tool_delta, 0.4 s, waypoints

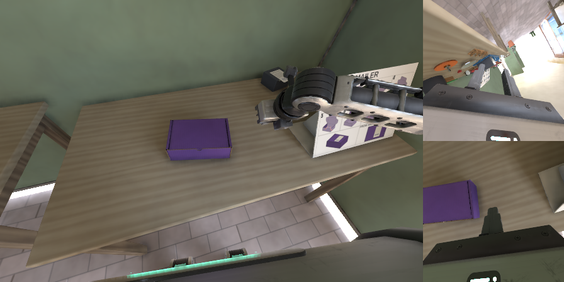R 168 346 344, -6 87 50, 99 0 13, 0. L -740 371 -15, -90 41 -18, -14 -65 -75, 39. Base. Head -7 53. Camera 1326, 0 79 61, 100 0 0

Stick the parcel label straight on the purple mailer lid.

R498502499 L500500501500500500500 B442506377
